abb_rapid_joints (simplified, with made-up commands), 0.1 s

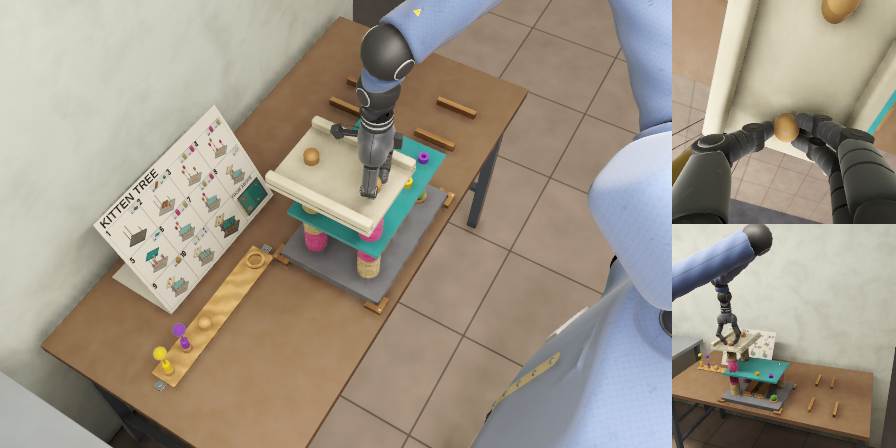R joints 124 39 -130 125 -62 11 -128, 627 -225 377, -1 0 -100, 46 -89 0, 21, tips 0 -22 176, 15 23 178, -15 20 177. Torso joints 793. Base. Camera 112 474 1501, 37 -42 -83, -76 -65 -1
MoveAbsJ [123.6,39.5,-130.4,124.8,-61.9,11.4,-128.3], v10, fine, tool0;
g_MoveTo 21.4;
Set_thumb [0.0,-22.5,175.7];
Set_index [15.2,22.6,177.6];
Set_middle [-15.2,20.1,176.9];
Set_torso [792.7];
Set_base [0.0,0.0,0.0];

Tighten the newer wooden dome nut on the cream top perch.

MoveAbsJ [122.8,39.4,-129.3,124.5,-63.0,11.1,-104.8], v50, fine, tool0;
g_MoveTo 6.2;
Set_thumb [0.0,-9.5,171.7];
Set_index [15.2,11.6,174.6];
Set_middle [-15.2,12.1,174.9];
Set_torso [793.9];
